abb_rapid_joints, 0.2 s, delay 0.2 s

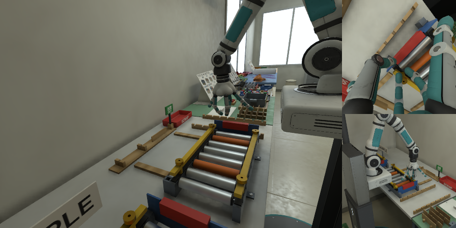R joints 10 11 137 -5 37 -84, 386 -69 150, -10 -4 -99, 21 98 -6, 29, tips 0 -23 147, 109 -35 133, 13 18 147, -13 18 146, -111 -36 131. Torso joints 717. Base. Camera 192 740 421, 51 -80 -31, -85 -51 -8
MoveAbsJ [9.8,11.4,136.5,-5.1,37.3,-83.6], vmax, fine, tool0;
g_MoveTo 29.4;
Set_thumb [0.0,-23.0,146.5];
Set_index [108.8,-35.2,132.9];
Set_middle [13.2,18.5,146.8];
Set_ring [-13.5,17.9,146.1];
Set_little [-110.9,-36.4,130.9];
Set_torso [716.6];
Set_base [0.0,0.0,0.0];

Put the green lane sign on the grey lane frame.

MoveAbsJ [8.0,20.3,119.4,-2.8,43.8,-59.4], vmax, fine, tool0;
g_MoveTo 29.2;
Set_thumb [0.0,-23.6,147.1];
Set_index [112.9,-36.7,128.9];
Set_middle [13.1,18.4,146.8];
Set_ring [-13.5,17.7,146.1];
Set_little [-112.3,-36.9,129.4];
Set_base [0.1,0.0,0.0];
